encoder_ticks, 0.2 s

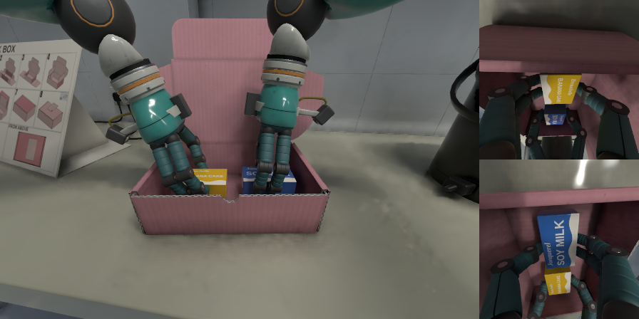R joints 96 38 -93 85 107 -67 -120, 462 -38 43, -10 14 -99, -99 -3 10, 42, tips 0 -30 145, 12 29 146, -12 29 146. L joints 94 53 -97 100 103 -46 -120, 464 70 42, 6 -37 -93, 100 2 5, 47, tips 0 33 146, 12 -31 146, -12 -31 146. Torso joints 489. Base. Head 0 27. Camera 200 0 215, 89 0 -46, 0 -100 0
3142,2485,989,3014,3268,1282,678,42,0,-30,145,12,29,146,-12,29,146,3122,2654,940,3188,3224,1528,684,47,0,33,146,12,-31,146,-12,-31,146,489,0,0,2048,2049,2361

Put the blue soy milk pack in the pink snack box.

3142,2487,989,3020,3266,1283,682,27,0,-17,142,12,19,144,-12,19,144,3118,2652,939,3186,3222,1530,683,32,0,19,142,12,-20,144,-12,-21,144,489,0,0,2048,2048,2361
